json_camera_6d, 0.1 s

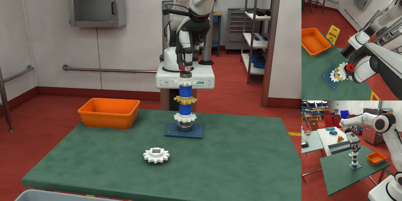R 127 -125 1060, 3 94 35, -10 -35 93, 30, tips 23 39 176, 34 91 178, 8 91 177, -14 57 90, -30 56 81. Base. Camera 517, -2 -94 -35
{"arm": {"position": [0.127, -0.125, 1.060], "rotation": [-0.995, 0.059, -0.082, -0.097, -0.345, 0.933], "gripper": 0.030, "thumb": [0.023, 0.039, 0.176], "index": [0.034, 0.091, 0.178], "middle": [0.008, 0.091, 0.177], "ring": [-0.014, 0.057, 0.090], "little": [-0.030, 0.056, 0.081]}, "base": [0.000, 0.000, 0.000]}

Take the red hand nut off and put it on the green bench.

{"arm": {"position": [0.128, -0.127, 1.060], "rotation": [-0.839, 0.205, -0.503, -0.543, -0.287, 0.789], "gripper": 0.015, "thumb": [0.023, 0.067, 0.168], "index": [0.032, 0.076, 0.173], "middle": [0.008, 0.078, 0.172], "ring": [-0.014, 0.057, 0.086], "little": [-0.029, 0.057, 0.078]}, "base": [0.000, 0.000, 0.000]}
